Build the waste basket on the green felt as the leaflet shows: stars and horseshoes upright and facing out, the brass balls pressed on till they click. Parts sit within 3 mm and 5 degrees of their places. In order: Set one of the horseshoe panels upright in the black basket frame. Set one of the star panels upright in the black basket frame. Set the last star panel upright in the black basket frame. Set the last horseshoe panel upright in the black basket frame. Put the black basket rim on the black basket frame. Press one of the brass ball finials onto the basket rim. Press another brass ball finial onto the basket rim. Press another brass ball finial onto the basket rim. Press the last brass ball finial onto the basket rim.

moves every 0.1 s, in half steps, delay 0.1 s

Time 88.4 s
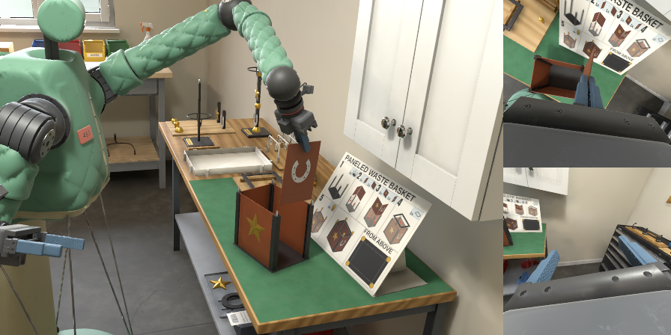C522 R423631455600507495498458409110e315730507 L541624584537589528560500420002e485544687

L497506503
L497506503
L497506503
L495506503
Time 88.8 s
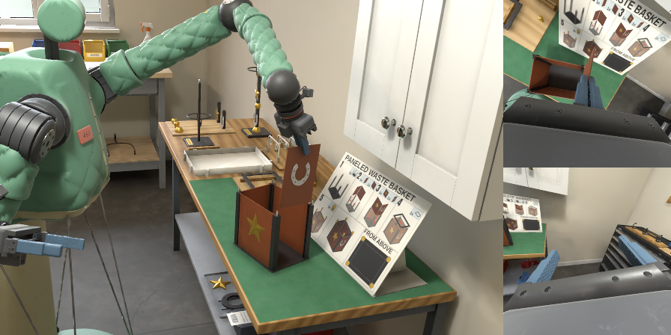C522 R423631455600507495498458409110e315730507 L541626585537589528560500420002e486545687

L496508501
L498506501
L499506504
L499506504
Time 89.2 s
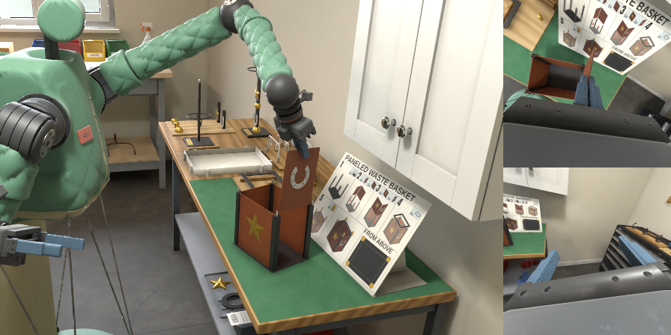C522 R423631455600507495498458409110e315730507 L541629584537589528560500420002e486546687

L501504504
L503500505
L500500506501500498500
L497502503504500495500
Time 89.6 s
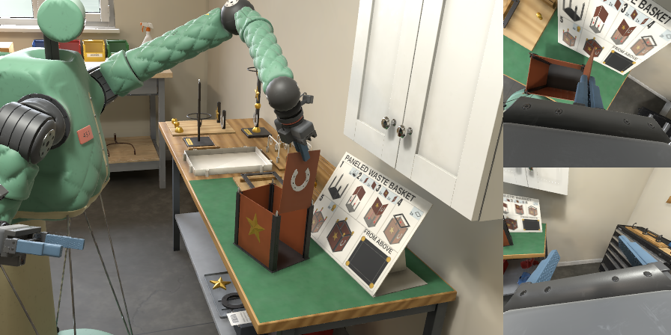C522 R423631455600507495498458409110e315730507 L542631585536589528560500420002e487547687

L494502500504500493500
L492500498504500493500
L490500497504500493500
L492500498505500495500e499496473
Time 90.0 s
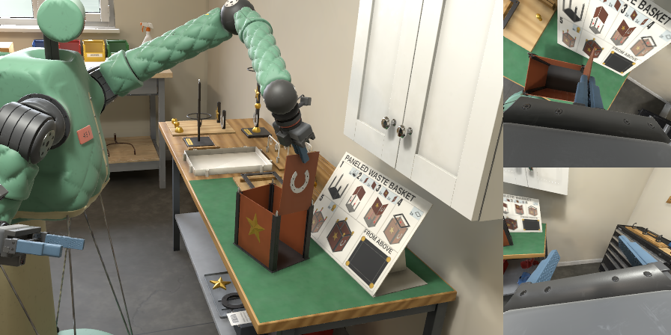C522 R423631455600507495498458409110e315730507 L541632584539587529560500420002e487546686

L492502498503500497500e501498475
L492502498503500497500
L492502500
L492502500501500498500
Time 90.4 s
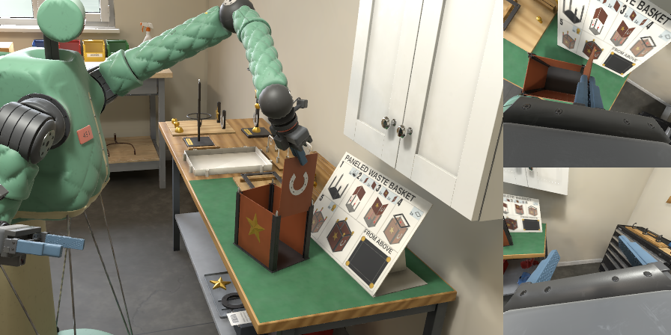C522 R423631455600507495498458409110e315730507 L540633583542585531560500420002e486545682

L492500500501500498500
hold
hold
L498496501
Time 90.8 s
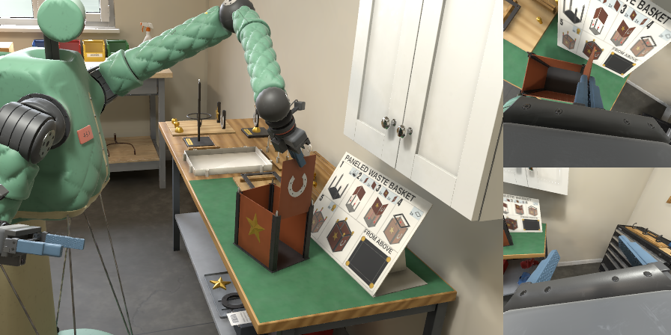C522 R423631455600507495498458409110e315730507 L539634583543584532560500420002e486545681

hold
hold
L496504501
L496516501
L496540501500500500500
